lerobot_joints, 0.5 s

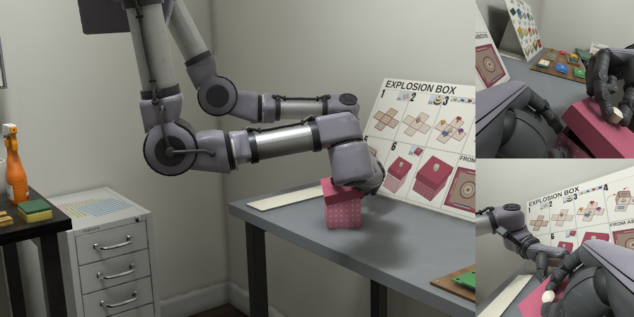R joints -1 1 97 67 -76 -19, 409 -49 105, -30 76 -58, 86 47 17, 3, tips 16 35 124, 22 61 125, 5 45 63, -12 43 55, -28 40 51. L joints 17 -8 69 53 -81 -27, 453 -4 52, -47 -61 -64, -77 63 -4, 6, tips 15 -31 123, 22 -61 124, 5 -43 67, -12 -41 60, -27 -39 54. Torso joints 622. Base. Camera 117 -1340 478, 6 97 -24, 100 -7 -5
{"right_j1.pos": -0.7, "right_j2.pos": 0.9, "right_j3.pos": 97.2, "right_j4.pos": 67.4, "right_j5.pos": -76.1, "right_j6.pos": -18.8, "right_grip.pos": 3, "right_thumb_x.pos": 15.9, "right_thumb_y.pos": 34.6, "right_thumb_z.pos": 124.2, "right_index_x.pos": 21.7, "right_index_y.pos": 60.7, "right_index_z.pos": 125.1, "right_middle_x.pos": 5.0, "right_middle_y.pos": 44.6, "right_middle_z.pos": 62.6, "right_ring_x.pos": -11.8, "right_ring_y.pos": 42.9, "right_ring_z.pos": 55.3, "right_little_x.pos": -27.7, "right_little_y.pos": 40.1, "right_little_z.pos": 50.6, "left_j1.pos": 16.6, "left_j2.pos": -7.8, "left_j3.pos": 69.4, "left_j4.pos": 53.4, "left_j5.pos": -80.6, "left_j6.pos": -27.4, "left_grip.pos": 6, "left_thumb_x.pos": 15.1, "left_thumb_y.pos": -31.1, "left_thumb_z.pos": 123.5, "left_index_x.pos": 21.7, "left_index_y.pos": -61.1, "left_index_z.pos": 124.3, "left_middle_x.pos": 5.0, "left_middle_y.pos": -43.4, "left_middle_z.pos": 67.2, "left_ring_x.pos": -11.6, "left_ring_y.pos": -41.3, "left_ring_z.pos": 59.6, "left_little_x.pos": -27.4, "left_little_y.pos": -38.9, "left_little_z.pos": 54.1, "t1.pos": 622.0, "forward.pos": 0.0, "left.pos": 0.0, "turn_left.pos": 0.0}

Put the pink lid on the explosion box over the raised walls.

{"right_j1.pos": 5.9, "right_j2.pos": -7.0, "right_j3.pos": 94.1, "right_j4.pos": 44.5, "right_j5.pos": -87.6, "right_j6.pos": -4.1, "right_grip.pos": 0, "right_thumb_x.pos": 19.1, "right_thumb_y.pos": 54.0, "right_thumb_z.pos": 116.7, "right_index_x.pos": 20.2, "right_index_y.pos": 41.9, "right_index_z.pos": 117.2, "right_middle_x.pos": 5.0, "right_middle_y.pos": 44.6, "right_middle_z.pos": 62.6, "right_ring_x.pos": -11.6, "right_ring_y.pos": 42.1, "right_ring_z.pos": 56.1, "right_little_x.pos": -27.4, "right_little_y.pos": 39.8, "right_little_z.pos": 51.0, "left_j1.pos": 16.7, "left_j2.pos": -7.8, "left_j3.pos": 69.3, "left_j4.pos": 53.4, "left_j5.pos": -80.6, "left_j6.pos": -27.4, "left_grip.pos": 7, "left_thumb_x.pos": 15.1, "left_thumb_y.pos": -29.1, "left_thumb_z.pos": 124.5, "left_index_x.pos": 21.6, "left_index_y.pos": -57.3, "left_index_z.pos": 125.4, "left_middle_x.pos": 5.0, "left_middle_y.pos": -43.4, "left_middle_z.pos": 71.6, "left_ring_x.pos": -11.5, "left_ring_y.pos": -40.2, "left_ring_z.pos": 63.0, "left_little_x.pos": -27.2, "left_little_y.pos": -38.0, "left_little_z.pos": 57.6, "t1.pos": 622.0, "forward.pos": 0.0, "left.pos": 0.0, "turn_left.pos": 0.0}
